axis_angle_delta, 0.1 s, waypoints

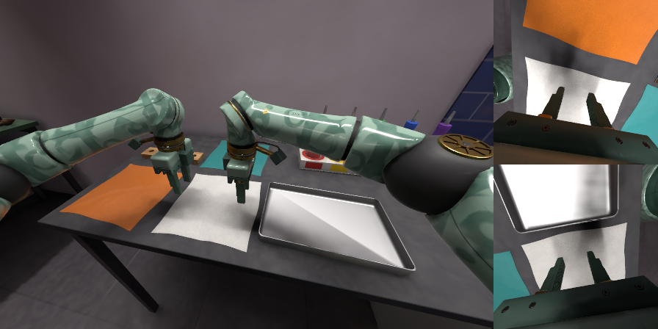R 545 91 919, 0 -1 -100, -100 0 0, 43. L 544 272 919, -1 0 -100, 100 1 -1, 43. Base. Camera 225 18 1234, 81 16 -57, 20 -98 0

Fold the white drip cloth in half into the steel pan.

right position: 0.1 0.0 -1.0; rotation: -0.55 -0.68 0.48 0.3
left position: 0.1 0.0 -0.9; rotation: 0.17 -0.70 -0.69 0.1
base: 0.0 0.0 0.0
